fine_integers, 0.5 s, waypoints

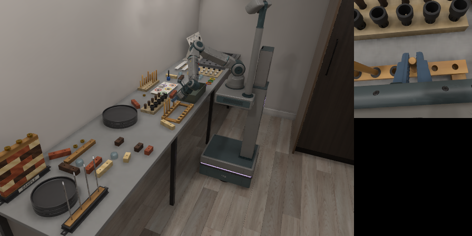R 443 433 77, 71 0 -70, 0 -100 0, 11. Base. Camera -290 2146 980, 33 -80 -50, -92 -39 3
44309,43272,7724,28981,-23,12089,1086,0,0,0

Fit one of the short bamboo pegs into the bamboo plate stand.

44313,43315,6863,28982,-23,12086,2,-1,0,5
